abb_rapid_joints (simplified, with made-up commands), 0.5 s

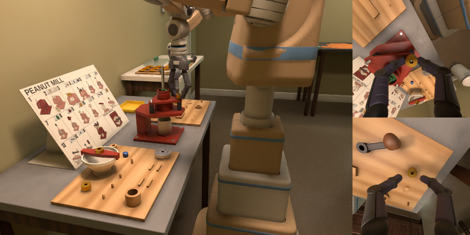R joints 95 40 -131 86 -51 5 -154, 407 -368 65, 1 0 -100, 35 -94 0, 39, tips 0 -28 146, 0 28 147. L joints 103 -9 -105 98 -72 9 164, 298 12 184, 0 0 -100, -84 55 0, 22, tips 0 20 146, 0 -19 146. Torso joints 522. Base. Camera 65 969 478, 23 -90 -37, -97 -24 -2
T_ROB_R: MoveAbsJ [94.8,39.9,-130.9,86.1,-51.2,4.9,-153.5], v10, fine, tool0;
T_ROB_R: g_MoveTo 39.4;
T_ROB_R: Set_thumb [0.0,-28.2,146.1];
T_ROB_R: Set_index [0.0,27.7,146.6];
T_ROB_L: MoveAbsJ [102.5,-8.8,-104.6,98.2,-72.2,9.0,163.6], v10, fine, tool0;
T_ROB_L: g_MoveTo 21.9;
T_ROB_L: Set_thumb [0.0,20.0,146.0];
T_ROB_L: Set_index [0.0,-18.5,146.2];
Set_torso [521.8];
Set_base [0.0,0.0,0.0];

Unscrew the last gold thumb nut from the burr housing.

T_ROB_R: MoveAbsJ [94.7,39.9,-130.9,86.2,-51.2,4.8,-153.5], v10, fine, tool0;
T_ROB_R: g_MoveTo 39.6;
T_ROB_R: Set_thumb [0.0,-28.0,146.1];
T_ROB_R: Set_index [0.0,28.7,146.8];
T_ROB_L: MoveAbsJ [107.1,-10.0,-109.8,99.5,-65.1,11.7,118.7], v50, fine, tool0;
T_ROB_L: g_MoveTo 31.1;
T_ROB_L: Set_thumb [0.0,24.6,146.2];
T_ROB_L: Set_index [0.0,-22.9,146.4];
